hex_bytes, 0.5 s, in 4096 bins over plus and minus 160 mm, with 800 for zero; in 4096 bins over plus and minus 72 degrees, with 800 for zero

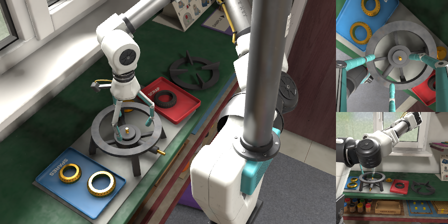R -106 823 715, 1 100 0, 40 0 92, 103, tips 0 -58 200, 50 29 199, -50 29 200. Base. Camera 966, 2 73 69, 100 -2 0

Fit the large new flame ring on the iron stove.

7FF7F47FF7FF8008006818008008008008008008008008007C1C20803
